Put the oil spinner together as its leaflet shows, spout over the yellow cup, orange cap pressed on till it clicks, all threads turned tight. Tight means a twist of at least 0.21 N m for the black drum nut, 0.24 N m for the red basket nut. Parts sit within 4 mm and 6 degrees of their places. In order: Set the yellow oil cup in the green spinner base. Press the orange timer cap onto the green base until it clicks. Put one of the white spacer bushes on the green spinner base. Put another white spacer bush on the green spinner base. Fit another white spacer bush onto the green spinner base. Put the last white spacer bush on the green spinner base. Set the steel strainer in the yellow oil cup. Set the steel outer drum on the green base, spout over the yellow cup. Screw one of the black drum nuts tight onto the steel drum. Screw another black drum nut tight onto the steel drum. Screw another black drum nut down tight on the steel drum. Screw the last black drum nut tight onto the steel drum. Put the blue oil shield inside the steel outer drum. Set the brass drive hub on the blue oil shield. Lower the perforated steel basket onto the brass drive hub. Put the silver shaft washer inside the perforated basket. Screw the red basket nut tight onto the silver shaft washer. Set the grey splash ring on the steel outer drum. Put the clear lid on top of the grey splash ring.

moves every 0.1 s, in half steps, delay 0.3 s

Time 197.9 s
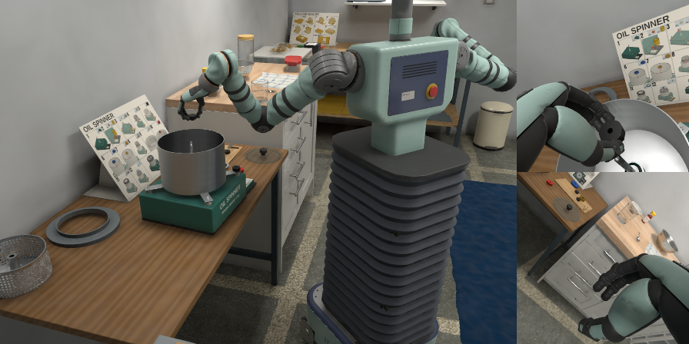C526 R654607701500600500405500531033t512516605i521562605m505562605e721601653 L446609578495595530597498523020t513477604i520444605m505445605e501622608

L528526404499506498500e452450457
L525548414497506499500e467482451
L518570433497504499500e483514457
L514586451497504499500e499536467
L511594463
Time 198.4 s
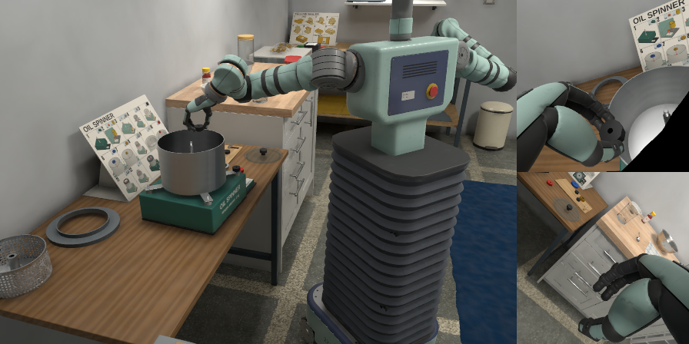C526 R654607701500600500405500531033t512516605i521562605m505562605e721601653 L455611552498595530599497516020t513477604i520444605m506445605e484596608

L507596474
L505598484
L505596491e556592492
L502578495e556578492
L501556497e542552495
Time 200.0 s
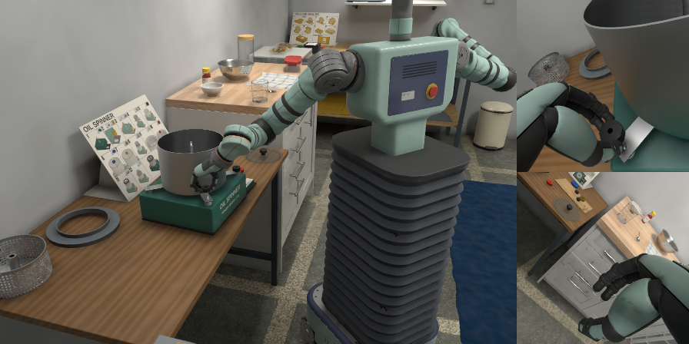C526 R654607701500600500405500531033t512516605i521562605m505562605e721601653 L458652540499596529599496514020t512477604i520444605m506445605e502630594

Le581544411
Le563528429
L502500499
hold
hold
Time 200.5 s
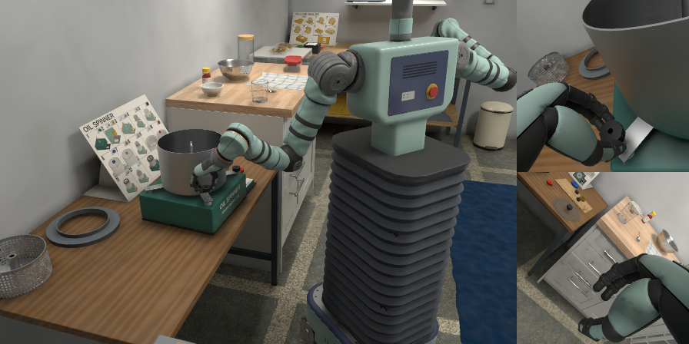C526 R654607701500600500405500531033t512516605i521562605m505562605e721601653 L458652541500596528599496514020t513477605i520444605m506445605e523646575

L501502497502500504500
L503508496503500505500
L503512496
L501512497503500501500
L500512500
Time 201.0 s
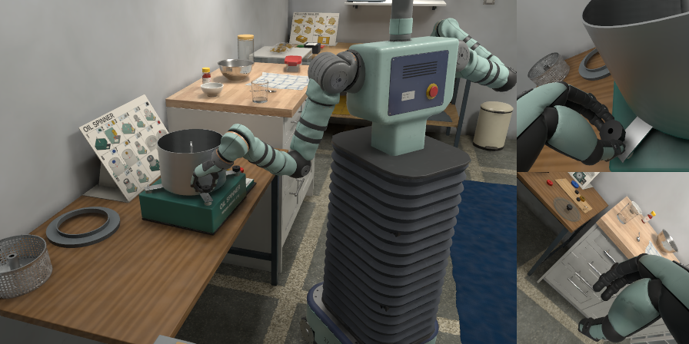C526 R654607701500600500405500531033t512516605i521562605m505562605e721601653 L458652541499596529599497514020t513477605i520444605m506445605e527647571

L500510500
L500506500
hold
hold
hold
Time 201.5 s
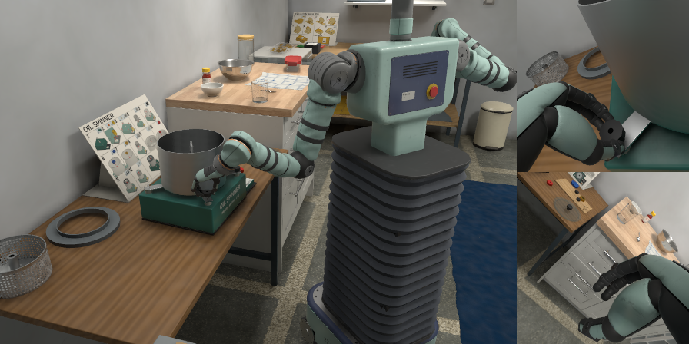C526 R655607701500600500405500531033t512516605i521562605m505562605e721601653 L458656540497595531599499514020t514477605i520444605m506445605e530648572

hold
hold
hold
L498500501t500485495m499506498
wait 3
L499502498
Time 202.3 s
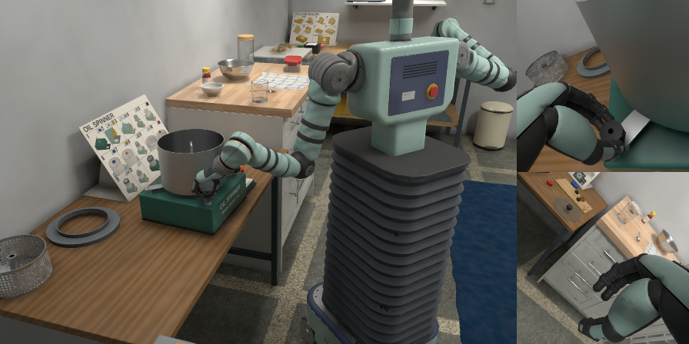C526 R655607701500600500405500531033t512516605i521562605m505562605e721601653 L458657540497595531599499514020t513477605i520444605m506445605e530648572

L499506498
hold
hold
Lt501489497i500505499m500504499
Lt500496500i500502500m500501500
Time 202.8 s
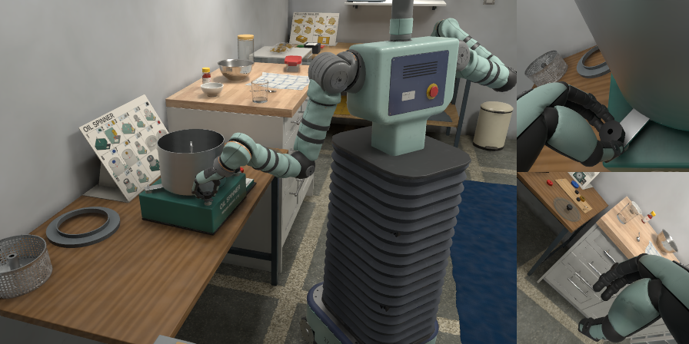C526 R655607701500600500405500531033t512516605i521562605m505562605e721601653 L459658540497595531599499514020t512477604i519444605m505445605e530648572

Lt500501500i500499500m500499500
L500500500t500501500m500499500
Lt500501500i500498500m500498500
Lt500502500i500497500m500497500
Lt500502500
Li500499500
L499498498m500498500
hold
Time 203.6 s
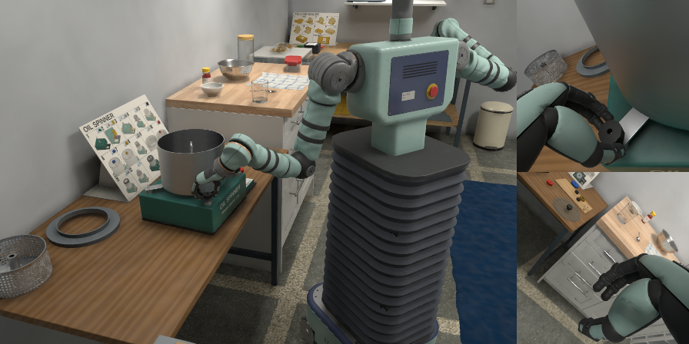C526 R654607701500600500405500531033t512516605i521562605m505562605e721601653 L459658540497595531599499514026t512480605i520441605m505442605e531648572

L503498496i500499500
L515498481
L525498470
L511498495
L493498530i500504499
L493498550i500505499e501498542
L497498553i500506499
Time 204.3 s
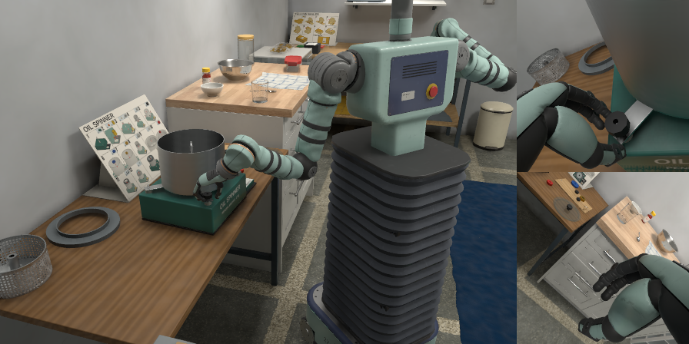C526 R654607701500600500405500531033t512516605i521562605m505562605e721601653 L461658538497595531599499514031t512481605i520436606m505440605e532649570

L474498528i500504500
L453498494i500500501m501505499
L475498472
L507498465i500499500m500501500
L506498457m500499500
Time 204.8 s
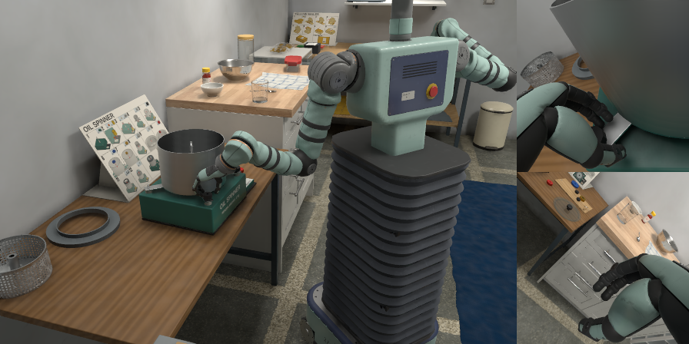C526 R654607701500600500405500531033t512516605i521562605m505562605e721601653 L458658546497595531599499514029t512481605i520441605m505439605e531648576

L496498455t495497499m500499500e484496472
L520498468t493491499
L547498490t495489498
L529498517t499495499
L499498538t501500500
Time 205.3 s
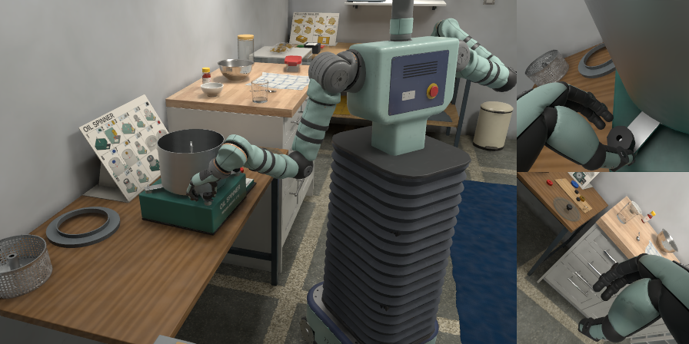C526 R655607701500600500405500531033t512516605i521562605m505562605e721601653 L456658539497595531599499514038t517490605i520440605m505440605e528648569

L494498552e502500541
L499498552e505498542
L475498526i500503500m500504500e485494514
L450498493i500501500m500505499e462492485
L473498473m500502500e475496477
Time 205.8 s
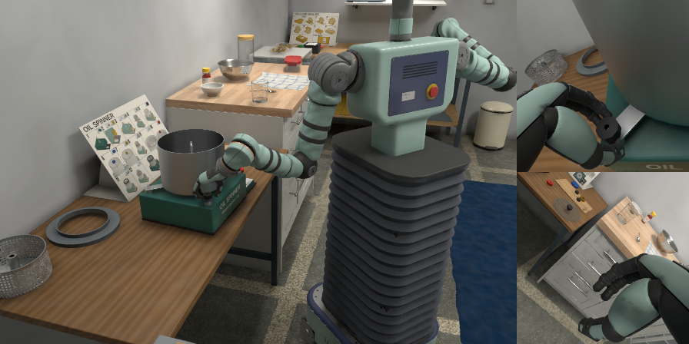C526 R654607701500600501405500531033t512516605i521562605m505562605e721601653 L460658542496595531599499515031t512480604i520438606m505436606e532649574

L509498464i500499500e501502479
L507498456e498500472
L496498455t494497500e489496468
L520498468t493492499e509502482
L547500486t495489499m500499500e534508501
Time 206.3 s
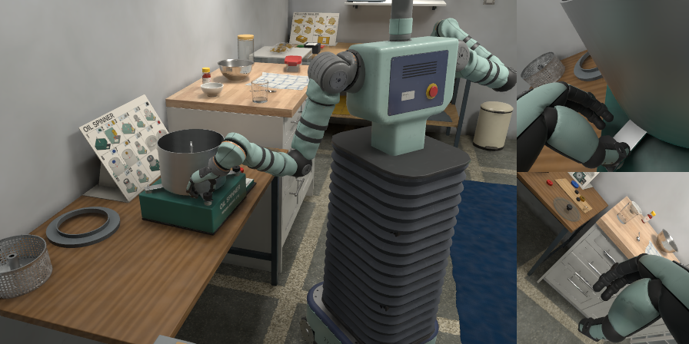C526 R654607701500600500405500531033t512516605i521562605m505562605e721601653 L455658542497595531599499514031t518484605i520440605m505440605e528648573

L528500515t499496499e525506519
L498498541t501500500e504502531
L493498555t502501500e503500538
L499498552i501505499
L474498524t501501500m500504499
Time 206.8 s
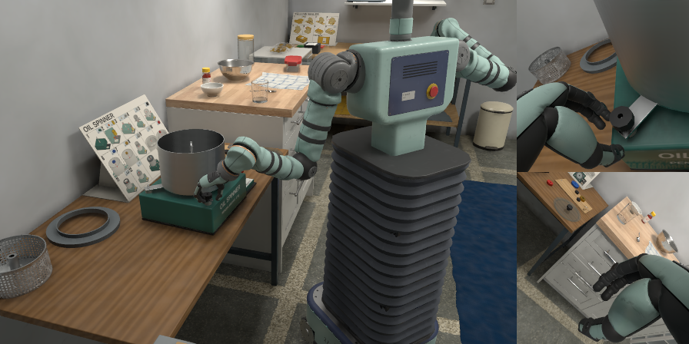C526 R654607701500600501405500531033t512516605i521562605m505562605e721601653 L461658537496595531599499515029t511480604i520438606m505440605e532648571

L451498491i500501500m500505499
L475498472m500502500
L509498464
L506498457t497499500m500499500e493500477
L494498456t494497500
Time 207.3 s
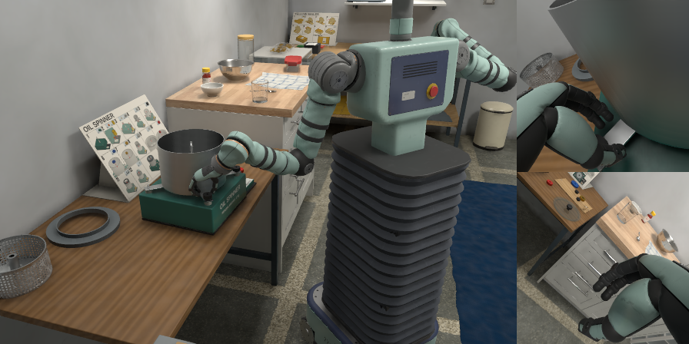C526 R655607701500600500405500531033t512516605i521562605m505562605e721601653 L456658546497595531599499514029t513481604i520441605m505439605e529648575

L520498468t493492499
L547498488t495489499
L528498515t499495499
L497498539t501499500e503500534
L494498552t502501500e503498543
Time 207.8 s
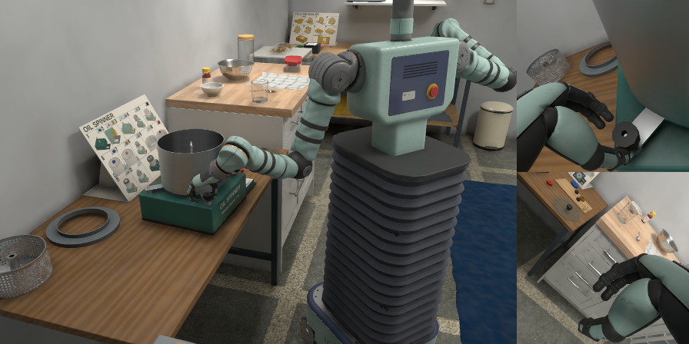C526 R655607701500600500405500531033t512516605i521562605m505562605e721601653 L458658536497595531599499514032t512485605i520440605m505440605e529648569

L499498552e508498539
L475498526m501504499e486496513
L452498492m500505499e462492485
L475500472m500502500
L508500462
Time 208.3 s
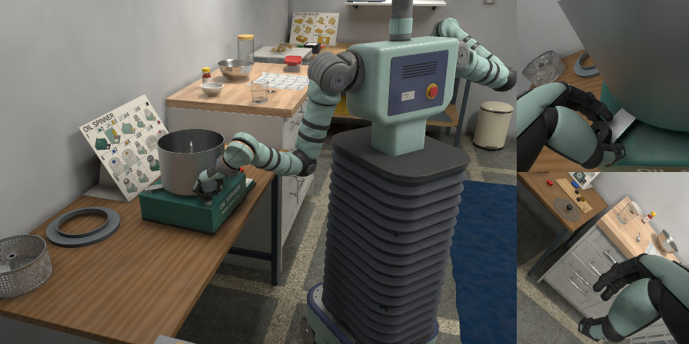C526 R654607701500600501405500531033t512516605i521562605m505562605e721601653 L460658545497595531599499515031t513481604i520440605m505436606e532648577

L506498457t497500500
L494496456t494498500m500499500
L520496468t492492499
L547500488t494489499e531508505
L529500515t499495499e522506523
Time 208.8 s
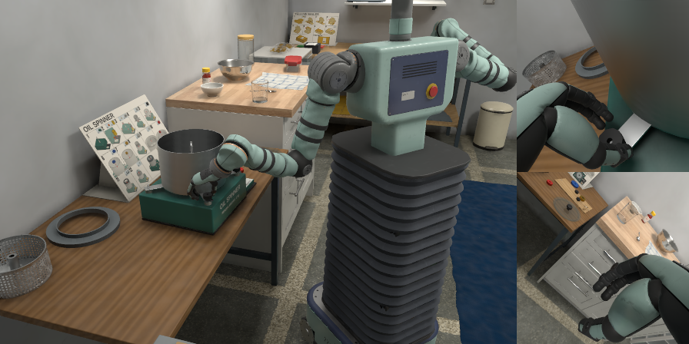C526 R655607701500600500405500531033t512516605i521562605m505562605e721601653 L456659540497595531599499514036t519488605i520440605m505440605e528648572

L497498539t501499500e504500531
L493498555t502501500e506500539
L499498552e508500539
L475498526m500504499e485496514
L452498492m500506499e463492485
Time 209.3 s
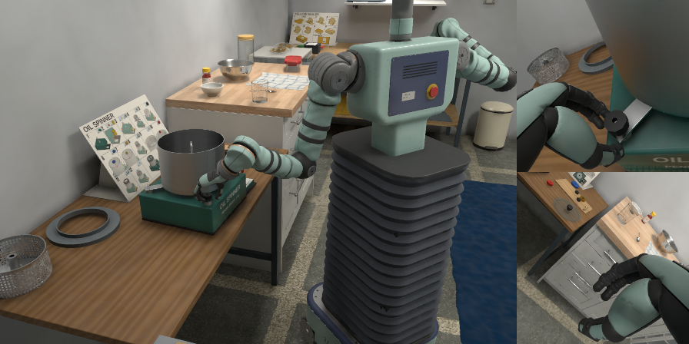C526 R654607700500600501405500531033t512516605i521562605m505562605e721601653 L460659540496595531599499515030t511480604i520436606m505439605e531648574

L473498473m500502500e477494476
L510498466e502502481
L517498476498500501500
L507498488t495498500
Lt494497500
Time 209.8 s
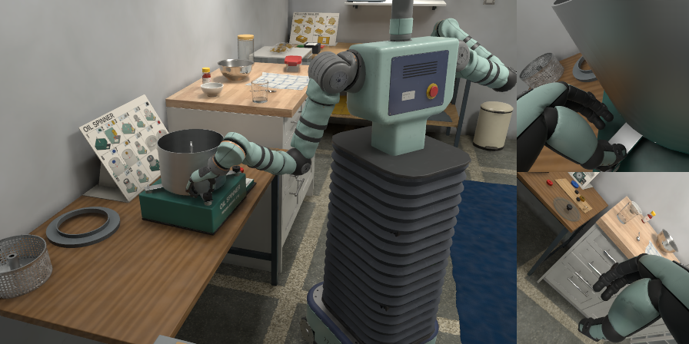C526 R655607701500600500405500531033t512516605i521562605m505562605e721601653 L454658545497595531599499514029t513482604i520440605m505440605e527647575

Lt494497500
Lt494496499
L494500487t495495499
L486500471
L497498466t496492499
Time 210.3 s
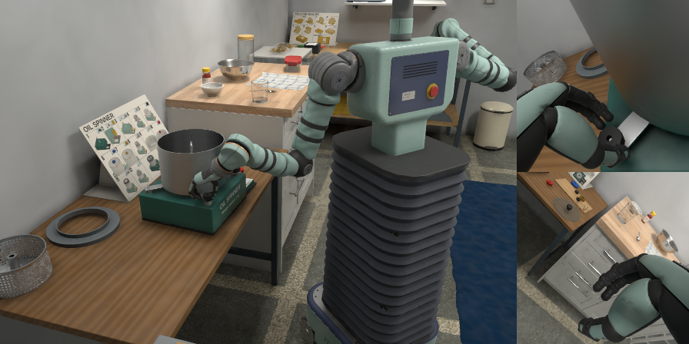C526 R655607701500600500405500531033t512516605i521562605m505562605e721601653 L457658541497595530599499514032t514484605i520440605m505440605e529648574

L531500478t497489498
L545500500t500494499
L516498528t502501500e514502529
L493496546t503503501e499498538
L499498556e508500543
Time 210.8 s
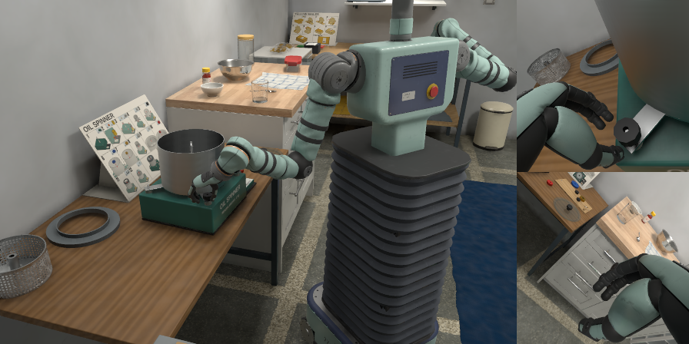C526 R654607701500600500405500531033t512516605i521562605m505562605e721601653 L459659536497595530599499514027t509480604i520440605m505440605e529648570

L493498544i500504499
L461498512i500501500
L456500484m500504499
L490500467
L512498461
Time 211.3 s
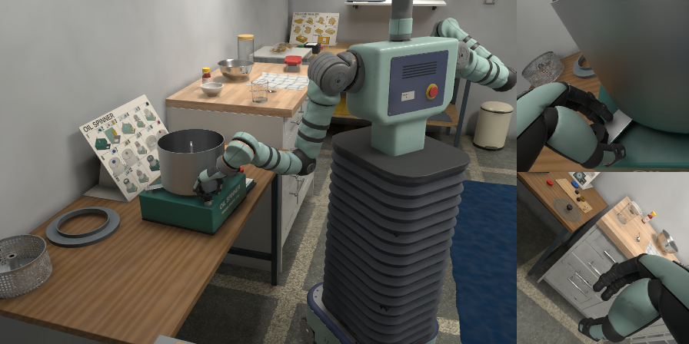C526 R654607701500600500405500531033t512516605i521562605m505562605e721601653 L459659546496595530599499514030t512481605i520440605m505437606e532648578

L499498456
L500498460t494495499m500499500e490496476
L534498474t494490499e515504495
L545500500t497491499e530508512
L514500529t500498500e515504526
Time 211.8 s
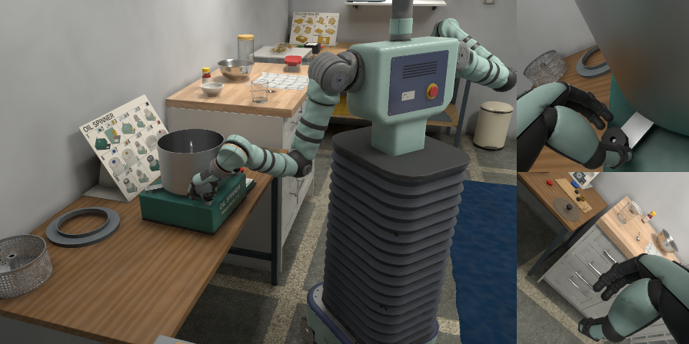C526 R655607701500600500405500531033t512516605i521562605m505562605e721601653 L456659539497595530599499514037t517490605i520440605m505440605e528648572

L493498546
L499498556t501502500
L493496544i500504499
L461498512t501501500m501506500
L456500484
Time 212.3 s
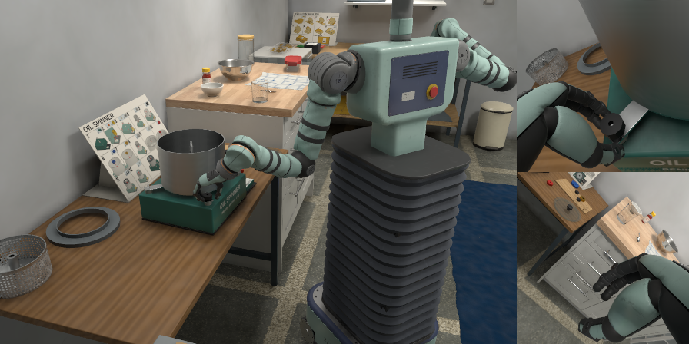C526 R654607701500600501405500531033t512516605i521562605m505562605e721601653 L460659541496595530599499515030t512480605i520437606m505439605e531648575

L490498467i500499500m500502500e483496479
L510498462m500500499
L499498456m500499500
L503498461t494495499m500499500
L534498474t493489498
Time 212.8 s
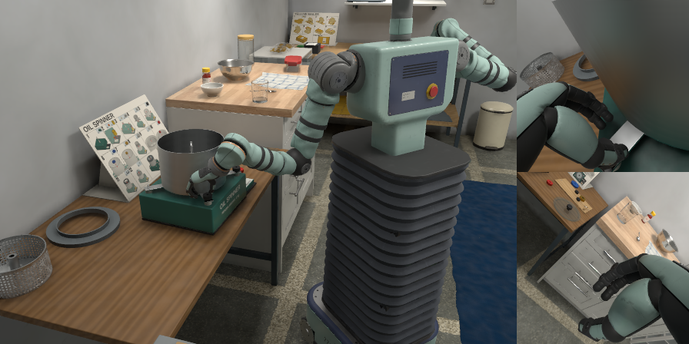C526 R654607701500600500405500531033t512516605i521562605m505562605e721601653 L455659543497595530599499514030t517483605i520441605m506441606e528647575

L544500499t496490498
L514498529t500498500e511502528
L493498546e499498538
L499498556t502502501i501504500
L491498545i500505500
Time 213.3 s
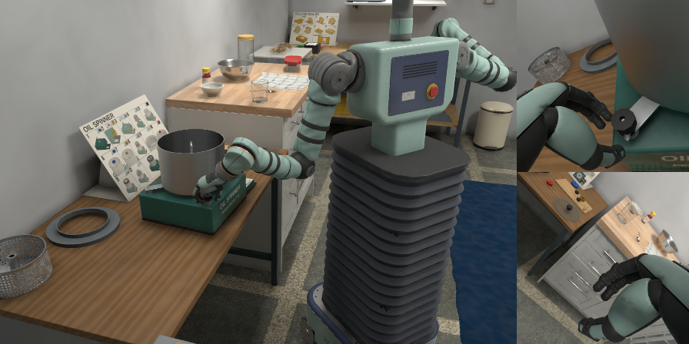C526 R654607701500600501405500531033t512516605i521562605m505562605e721601653 L461659536496595530599499514028t511480604i520439605m506440605e531648572

L461498510i500501500m500506499
L456500484
L491500469m500502500
L511498463m500499500
L500498455m500499500e487498473
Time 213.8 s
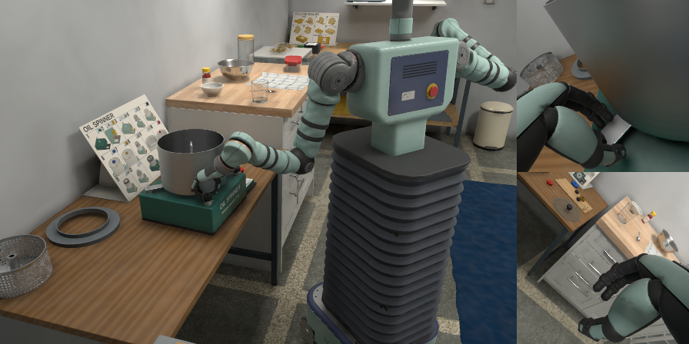C526 R655607701500600500405500531033t512516605i521562605m505562605e721601653 L456659546497595530599499514029t512481604i520441605m505439605e529648578

L502498459t494495499
L535498476t493490499
L544498499t496491498
L513498527t500498500
L493498546t502501500e501498538
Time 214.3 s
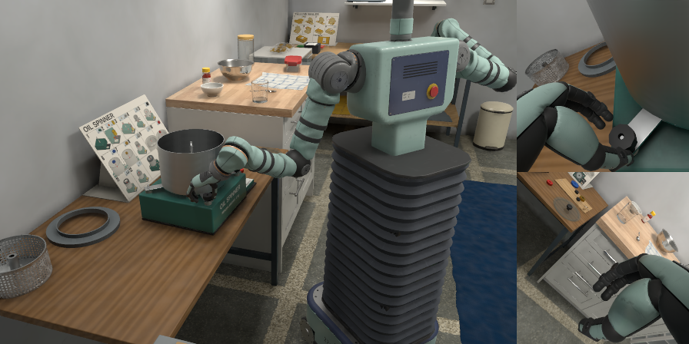C526 R655607701500600500405500531033t512516605i521562605m505562605e721601653 L456659537497595530599499514035t514487605i520440605m505440605e527647572

L499500556
L491498545i500505499
L461498512i500502500m500506499
L457500485m500506499
L491500469i500499500m500502500
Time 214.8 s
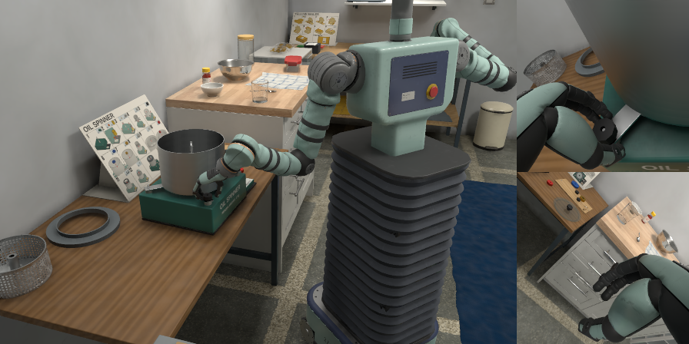C526 R654607701500600501405500531033t512516605i521562605m505562605e721601653 L460659542496595530599499515031t512481604i520438605m505436606e531648578

L510498462m500499500
L500498455m500499500e487496473
L503498461t493495499
L534498474t492490499
L543498497t495489499
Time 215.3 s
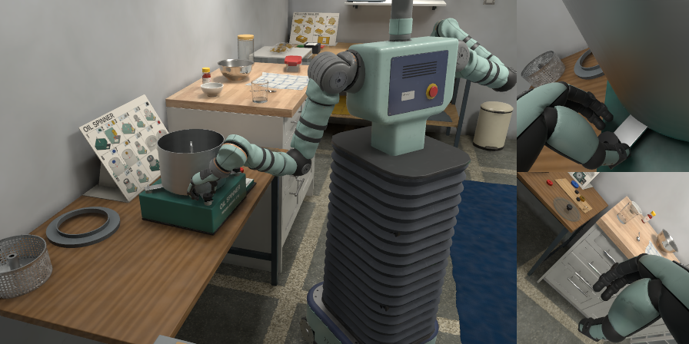C526 R654607701500600500405500531033t512516605i521562605m505562605e721601653 L456659541497595530599499514033t518485605i520440605m505441605e528648574

L515498526t500498500
L493498546
L497498557i501504500e506498544
L491498545t501501500e497496535
L462498514m501506499
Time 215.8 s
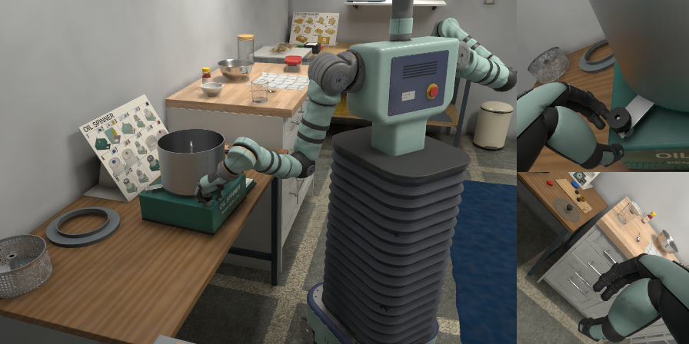C526 R654607700500600501405500531033t512516605i521562605m505562605e721601653 L461659538496595530599499515029t511479604i519437605m505440605e531648574

L457498485m501506499
L491498469i500499500m500502500
L516500470
L514498480m500499500
Lt492500500m500499500
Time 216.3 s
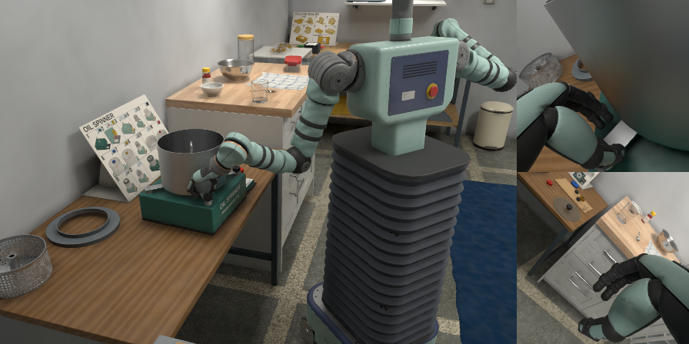C526 R655607701500600500405500531033t512516605i521562605m505562605e721601653 L455659546497595530599499514029t512481604i520441605m505439605e527647578

Lt493498500
hold
L495500489t495496499
L484500472
L496498464t495493499
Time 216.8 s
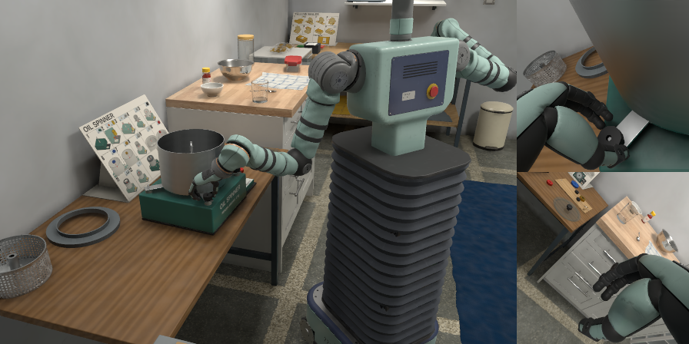C526 R655607701500600500405500531033t512516605i521562605m505562605e721601653 L457659541497595530599499514032t514484605i520440605m505440605e528647575

L533498473t492488498e515504495
L545500496t497490498e526506516
L516500528t502499500
L494498547t503502501i500501500
L497498557t503503501
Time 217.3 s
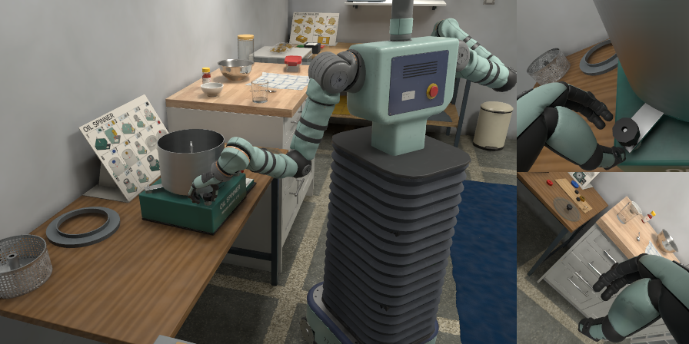C526 R654607701500600500405500531033t512516605i521562605m505562605e721601653 L459659536497595530599499514029t510481604i520440605m505440605e528648572

L491498545i500505500
L461498512t501501500i500501500m501506499
L458498483m501507499
L491498469m500502500e483498479
L511498463e496500482
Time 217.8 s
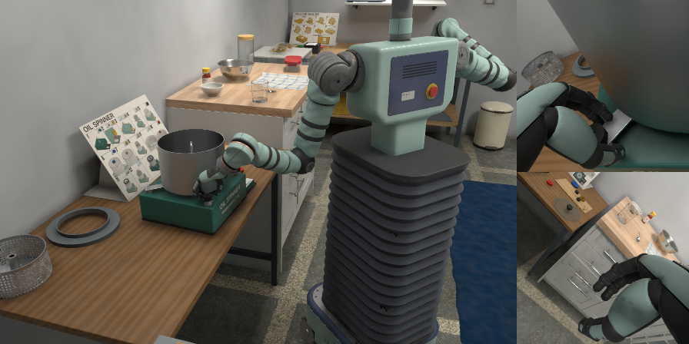C526 R654607701500600500405500531033t512516605i521562605m505562605e721601653 L459659546496595530599499515031t512481604i520440605m505435606e531648580

L499498456e488498470
L497496466t491502500i500498500m500497500
L517496494t485499500
L524498508500498500500t483497500
L513500509502490499500t487496499
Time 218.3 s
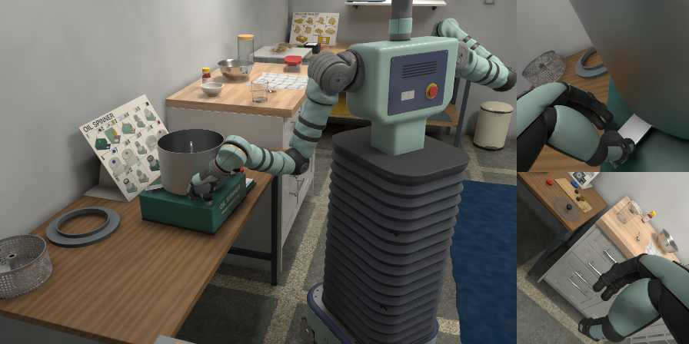C526 R654607702500600500405500532033t512516605i521562605m505562605e721601653 L455659541497595530599499514033t526485604i520440605m505441605e526647575

L504498505501480497500t497498500
L500496504499474498500t502499500
L501496502499476498500
L500498500501480497500
L499498498499486498500
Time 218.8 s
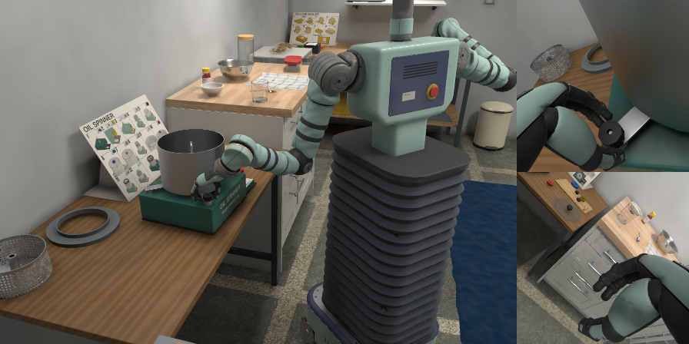C526 R654607700500600501405500531033t512516605i521562605m505562605e721601653 L458659540494595530597498523033t509484604i520438605m506438605e529648578

L501498497
hold
hold
L501498497t500498500i500502500m500502500
L501496497t500495500i500505500m500505500
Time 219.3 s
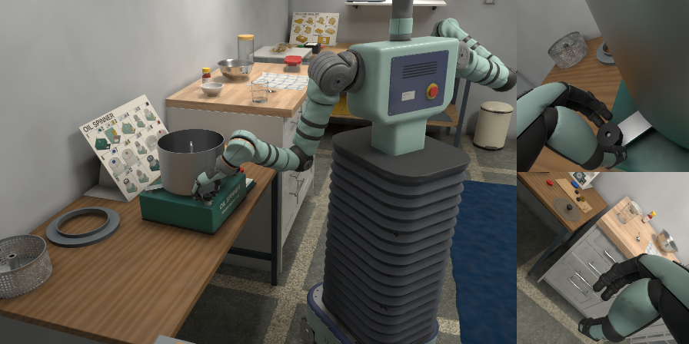C526 R654607701500600500405500531033t512516605i521562605m505562605e721601653 L458659541491596528592497538033t512483604i520438605m506438605e530647583

L501496497i500505500
Lt500495500i500505500m500505500
Lt500496500i500505500m500505500
Lt500501500i500503500m500501500
Lt501492498i499504499m500504499
Lt502482495i499508498m499508497
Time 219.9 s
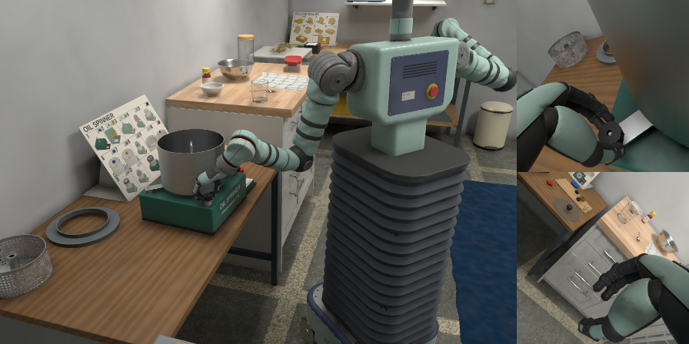C526 R654607701500600500405500531033t512516605i521562605m505562605e721601653 L458659541491596528592497538024t512479605i520443606m506443605e530647582

L500498500502508499500t503476491i498511496m499511495
L499498498502518499500t502477492
L498498496500526500500t502477492i498512496m500512495e488498479
L499496498500532500500
L499496498500534500500m500511496
L499496498500534500500
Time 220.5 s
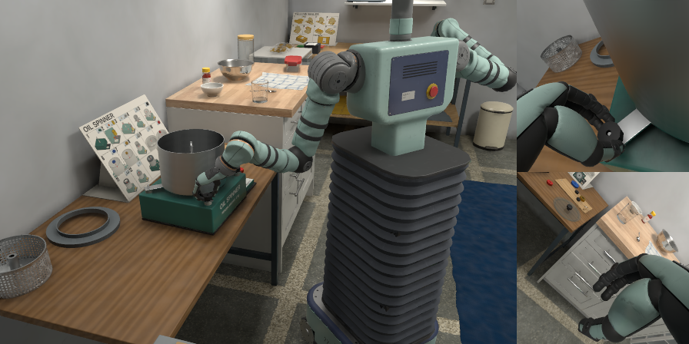C526 R654607701500600500405500531033t512516605i521562605m505562605e721601653 L458659541494595529596497529020t513477604i520446605m505445605e529647581

L497496499500534500500
L498496501500534500500t497476491
L500496500500534500500e483496470
L500496500500536500500t495476491i499511497m500508497
L498496501500536500500
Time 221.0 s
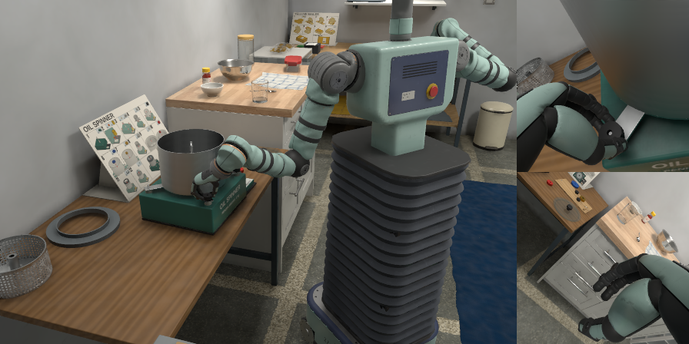C526 R654607701500600500405500531033t512516605i521562605m505562605e721601653 L458659541504596529600497498018t517477605i519446605m505447604e526647572

L498496501502534499500t494477491e500494451
L500496500502534499500e508494440
L499496498500536500500t493476491e512492434
L499496498500536500500e511490432
L500496500502534499500t491477491e508486434
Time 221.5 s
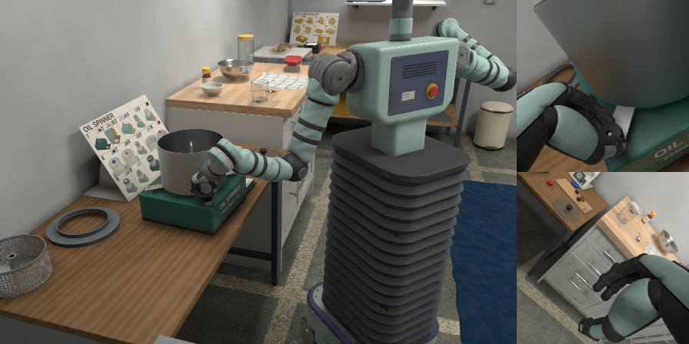C526 R654607701500600500405500531033t512516605i521562605m505562605e721601653 L458659541512596527595497469018t517477605i519446605m505447604e524646562

L498496501502534499500e505484437
L498496501501532502500e501480444
L500496500501526502500t490477491
L499496498502518499500e498486468
L499496498502510499500t489477490
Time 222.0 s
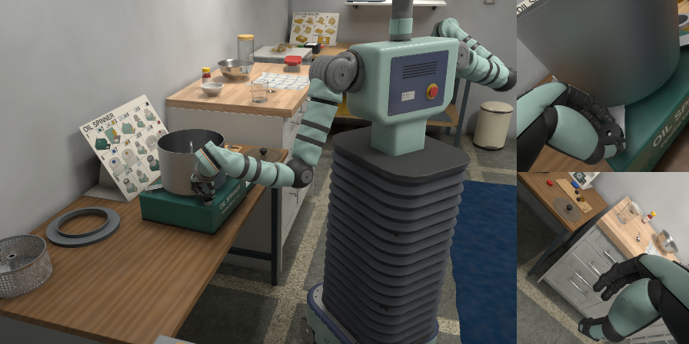C526 R654607701500600500405500531033t512516605i521562605m505562605e721601653 L458659541521596521578497437018t518477605i520446605m504447604e526643545

L500496500500504500500
hold
hold
hold
L499496498500494500500t495483494i500508497m500506498
